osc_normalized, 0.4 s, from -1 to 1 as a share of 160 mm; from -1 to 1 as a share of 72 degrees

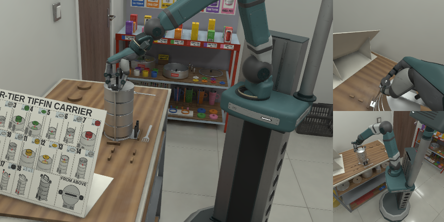R 500 -335 1145, 31 14 -94, 42 -91 0, 11, tips 14 28 124, 15 65 126, 6 44 64. Base. Camera 1325 459 1620, -74 -51 -45, -59 80 6

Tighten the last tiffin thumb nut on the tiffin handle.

[0.004, 0.000, -0.001, 0.000, 0.000, 0.000, 0.60, -0.003, -0.066, 0.007, -0.006, 0.067, 0.009, 0.000, 0.000, 0.000, 0.000, 0.000, 0.000]
